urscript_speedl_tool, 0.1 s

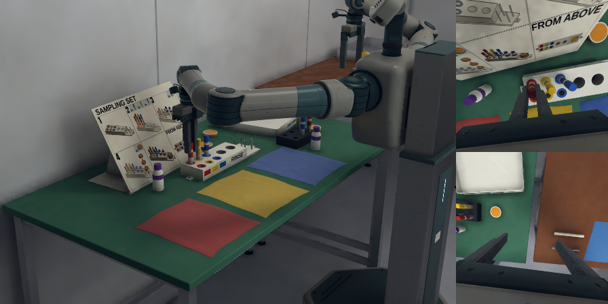R 525 640 2681, 0 100 0, 62 0 79, 128. L -125 805 2081, 0 100 0, 62 0 79, 18. Base. Camera 899, 0 36 93, 100 -1 0

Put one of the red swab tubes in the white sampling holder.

speedl(in_tool([0.000, 0.000, 0.000, 0.00, 0.00, 0.00]), a=5) # right
rq_move(0) # right
speedl(in_tool([0.000, 0.000, 0.000, 0.00, 0.00, 0.00]), a=5) # left
rq_move(231) # left
set_base([0.000, 0.000, 0.00])
